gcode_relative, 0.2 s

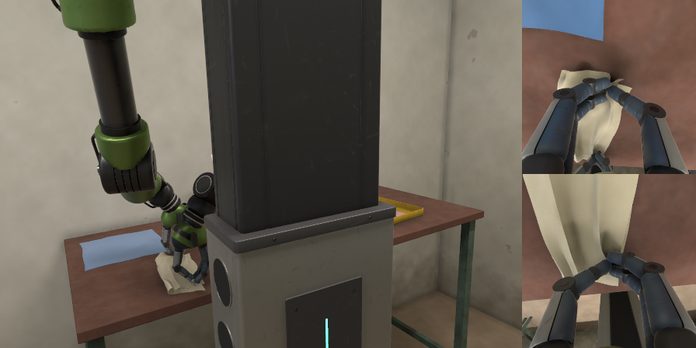R 355 40 18, 0 -2 -100, 2 -100 2, 0, tips 0 -5 142, 12 6 145, -12 7 144. L 544 31 18, 1 2 -100, 3 -100 -2, 0, tips 0 6 143, 12 -7 145, -12 -8 145. Base. Camera -563 274 474, 88 -43 -20, -44 -90 -4

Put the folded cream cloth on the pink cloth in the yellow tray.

T1 G91 G1 X1.1 Y-0.2 Z6.0 A0.0 B0.0 C0.0 S0.2
T1 M100 (index) 0.0 -1.3 0.1
T2 G91 G1 X0.3 Y0.0 Z5.2 A0.0 B0.0 C0.0 S0.6
T2 M100 (thumb) 0.0 -1.0 0.1
